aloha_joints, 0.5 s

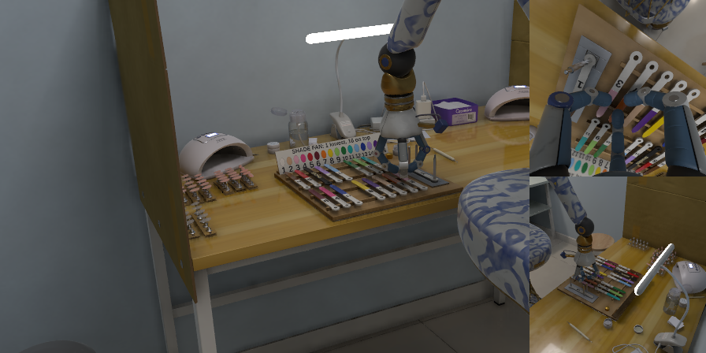R joints -20 33 -2 117 -5 31 -73, 451 113 37, 1 -6 -100, -10 99 -6, 20, tips 0 -18 133, 16 9 133, -15 9 133. Torso joints 474. Base. Camera -647 690 477, 92 -22 -33, -26 -96 -8
[-0.346, 0.568, -0.029, 2.038, -0.094, 0.545, -1.266, 0.14, 0.000, -0.018, 0.133, 0.016, 0.009, 0.133, -0.015, 0.009, 0.133, 0.474, 0.000, 0.000, 0.000]

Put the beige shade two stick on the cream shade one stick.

[-0.396, 0.569, 0.021, 2.065, -0.053, 0.516, -1.207, 0.14, 0.000, -0.017, 0.133, 0.016, 0.009, 0.133, -0.016, 0.009, 0.133, 0.474, 0.000, 0.000, 0.000]
